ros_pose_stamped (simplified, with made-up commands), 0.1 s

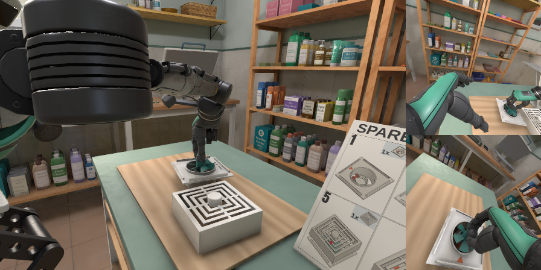R 478 -309 99, 0 0 -100, 64 76 -1, 17, tips 14 31 124, 23 60 125, 6 64 125, -10 43 56, -22 42 51. L 491 7 299, -2 -78 -63, -99 11 -11, 96, tips 15 12 123, 21 -106 124, 4 -106 125, -13 -107 122, -28 -104 102. Camera 18 -711 338, 73 62 -28, 65 -76 1
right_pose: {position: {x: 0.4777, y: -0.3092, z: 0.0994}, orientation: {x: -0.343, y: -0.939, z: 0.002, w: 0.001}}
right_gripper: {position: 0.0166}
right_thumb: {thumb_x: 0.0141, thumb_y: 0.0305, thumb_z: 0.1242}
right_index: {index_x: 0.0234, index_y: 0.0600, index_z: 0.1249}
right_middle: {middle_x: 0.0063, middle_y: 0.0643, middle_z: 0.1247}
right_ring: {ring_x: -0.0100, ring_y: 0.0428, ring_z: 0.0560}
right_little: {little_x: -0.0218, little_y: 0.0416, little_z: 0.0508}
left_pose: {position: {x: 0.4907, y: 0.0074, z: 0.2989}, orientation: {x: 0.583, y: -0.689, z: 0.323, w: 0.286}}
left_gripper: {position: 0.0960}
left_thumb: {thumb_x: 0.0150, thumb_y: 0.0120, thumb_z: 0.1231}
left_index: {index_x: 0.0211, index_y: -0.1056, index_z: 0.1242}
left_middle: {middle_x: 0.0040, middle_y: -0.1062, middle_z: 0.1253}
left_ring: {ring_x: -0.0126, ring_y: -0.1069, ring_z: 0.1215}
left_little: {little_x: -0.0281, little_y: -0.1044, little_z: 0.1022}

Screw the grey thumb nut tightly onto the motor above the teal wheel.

right_pose: {position: {x: 0.4777, y: -0.3079, z: 0.0970}, orientation: {x: -0.527, y: -0.850, z: 0.002, w: 0.002}}
right_gripper: {position: 0.0018}
right_thumb: {thumb_x: 0.0154, thumb_y: 0.0443, thumb_z: 0.1203}
right_index: {index_x: 0.0223, index_y: 0.0536, index_z: 0.1230}
right_middle: {middle_x: 0.0058, middle_y: 0.0572, middle_z: 0.1230}
right_ring: {ring_x: -0.0102, ring_y: 0.0430, ring_z: 0.0559}
right_little: {little_x: -0.0215, little_y: 0.0416, little_z: 0.0507}
left_pose: {position: {x: 0.4913, y: 0.0068, z: 0.2988}, orientation: {x: 0.583, y: -0.689, z: 0.323, w: 0.286}}
